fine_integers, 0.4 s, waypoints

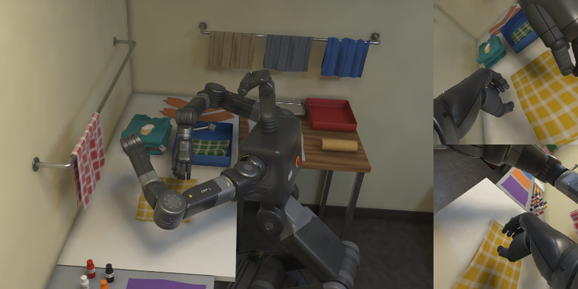R 309 188 143, 0 0 -100, -38 93 0, 32, tips 15 23 124, 21 70 125, 4 70 125, -13 71 122, -27 73 110. L 467 252 141, 0 0 -100, -37 93 0, 33, tips 15 -23 124, 21 -71 125, 4 -70 125, -12 -71 121, -28 -73 109. Base. Camera -355 1490 1246, 32 -77 -55, -91 -41 4
30948,18831,14259,6023,-30808,-37,3206,1483,2325,12377,2128,7044,12509,373,7019,12479,-1274,7102,12165,-2749,7302,10968,46691,25165,14128,5980,-30826,-6,3274,1475,-2279,12411,2096,-7062,12495,382,-7044,12490,-1214,-7059,12121,-2759,-7280,10894,0,0,0

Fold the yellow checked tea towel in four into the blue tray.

31904,18086,1801,6175,-30785,-4,3961,1483,1925,12377,2128,7444,12508,373,7369,12479,-1274,7502,12165,-2749,7702,10868,45990,24090,1779,6184,-30858,-32,4023,1475,-1879,12411,2096,-7462,12495,382,-7444,12490,-1214,-7409,12121,-2759,-7680,10894,-13,0,2
